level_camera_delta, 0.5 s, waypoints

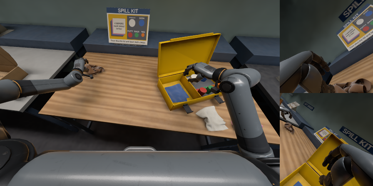R 277 385 383, -20 91 36, -43 -41 80, 23, tips 17 27 123, 25 67 125, 6 66 124, -13 40 67. L -419 483 596, -13 73 67, 14 68 -72, 37, tips 16 -20 124, 26 -74 125, 6 -73 124, -13 -40 67. Base. Head 0 55. Camera 628, 0 82 57, 100 0 0

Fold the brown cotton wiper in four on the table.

R500563500500500500501t500499501i500500500m500500500r500500500 L500564501500500501501t500499500i500500500m500500500r500500500 B500500500
